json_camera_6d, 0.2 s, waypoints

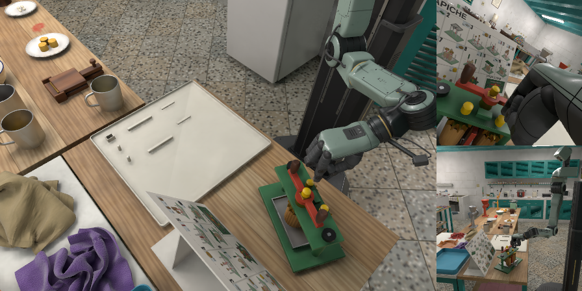R 248 76 754, -31 67 67, -94 -14 -30, 0, tips 27 53 96, 23 55 148, 8 53 90, -13 48 80. Base. Camera 823, 0 -61 -79
{"arm": {"position": [0.248, 0.076, 0.754], "rotation": [0.108, 0.725, -0.681, -0.944, -0.141, -0.300], "gripper": 0.000, "thumb": [0.027, 0.053, 0.096], "index": [0.023, 0.055, 0.148], "middle": [0.008, 0.053, 0.090], "ring": [-0.013, 0.048, 0.080]}, "base": [0.000, 0.000, 0.000]}

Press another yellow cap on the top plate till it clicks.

{"arm": {"position": [0.266, 0.130, 0.722], "rotation": [0.106, 0.728, -0.677, -0.944, -0.140, -0.299], "gripper": 0.000, "thumb": [0.027, 0.053, 0.097], "index": [0.024, 0.057, 0.148], "middle": [0.008, 0.053, 0.090], "ring": [-0.013, 0.048, 0.081]}, "base": [0.000, 0.000, 0.001]}
